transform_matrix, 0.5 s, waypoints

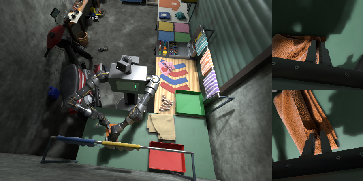R 482 -182 837, 36 34 -87, -16 -89 -42, 15. L 638 -150 839, 23 -33 -91, 14 -92 37, 9. Base. Camera 769 122 2278, -48 -3 -88, -9 100 2
right matrix: 0.917 -0.163 0.363 0.482 -0.294 -0.893 0.342 -0.182 0.268 -0.421 -0.867 0.837; gripper: 0.015
left matrix: 0.963 0.135 0.234 0.638 0.209 -0.920 -0.330 -0.150 0.171 0.367 -0.914 0.839; gripper: 0.009
base: 0.000 0.000 0.000

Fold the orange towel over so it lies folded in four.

right matrix: 0.918 -0.163 0.363 0.484 -0.294 -0.893 0.342 -0.192 0.268 -0.420 -0.867 0.844; gripper: 0.027
left matrix: 0.962 0.135 0.236 0.640 0.210 -0.919 -0.333 -0.161 0.172 0.370 -0.913 0.845; gripper: 0.027
